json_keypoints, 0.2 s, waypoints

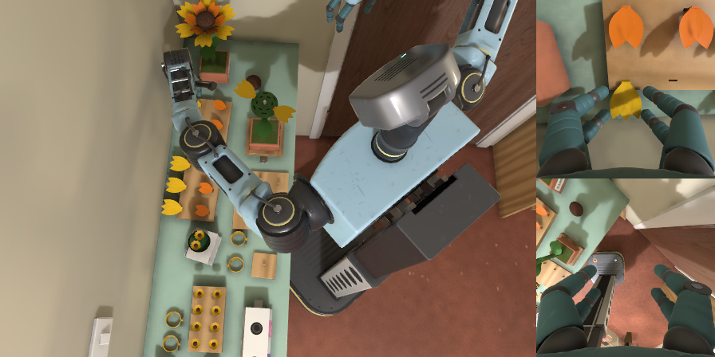R 397 -246 353, 1 0 -100, -1 -100 0, 74, tips 19 -45 131, 19 45 131, -19 45 131, -19 -45 131. L 606 151 41, 0 1 -100, -70 72 1, 44, tips 19 30 131, 19 -30 131, -19 -30 131, -19 30 131. Base. Camera -40 367 1284, 23 -19 -95, -62 -78 0
{"right": {"points": [396.0, -246.5, 473.0, 398.1, -199.2, 353.1, 396.8, -293.6, 353.0], "thumb": [18.6, -45.4, 130.7], "index": [18.6, 45.1, 131.1], "middle": [-18.6, 44.9, 130.9], "ring": [-18.6, -45.1, 130.7]}, "left": {"points": [606.0, 150.2, 161.2, 583.6, 174.1, 41.4, 628.2, 128.2, 41.0], "thumb": [18.6, 30.2, 131.3], "index": [18.6, -30.0, 130.8], "middle": [-18.6, -30.2, 131.1], "ring": [-18.6, 30.0, 131.2]}, "base": [0.0, 0.0, 0.000]}

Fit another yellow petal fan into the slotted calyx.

{"right": {"points": [396.0, -246.3, 473.1, 398.1, -198.8, 353.1, 396.8, -293.6, 353.0], "thumb": [18.6, -46.2, 130.6], "index": [18.6, 46.0, 131.0], "middle": [-18.6, 45.8, 130.9], "ring": [-18.6, -45.9, 130.7]}, "left": {"points": [606.7, 149.1, 159.5, 583.7, 173.0, 39.7, 629.1, 127.1, 39.2], "thumb": [18.6, 30.1, 131.3], "index": [18.6, -30.1, 130.9], "middle": [-18.6, -30.6, 131.2], "ring": [-18.6, 30.4, 131.3]}, "base": [-0.2, 0.1, 0.000]}
